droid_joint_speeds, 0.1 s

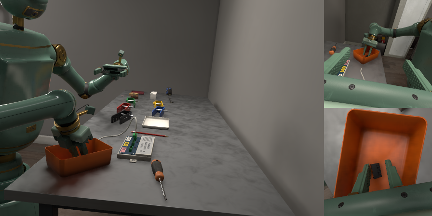R joints 56 53 -51 116 -130 93 -54, 468 -179 31, 8 42 -90, 98 -20 -1, 31. L joints 19 49 13 124 -73 86 -75, 395 210 263, 7 -100 -7, -100 -7 -1, 110. Torso joints 237. Camera 847 -914 387, -17 96 -22, 98 19 9

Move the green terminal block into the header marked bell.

[0.28, 0.05, 0.06, 0.14, 0.12, 0.28, 0.05, 0.72, -0.01, 0.00, 0.01, 0.00, 0.00, 0.00, 0.00, 0.00, 0.000]
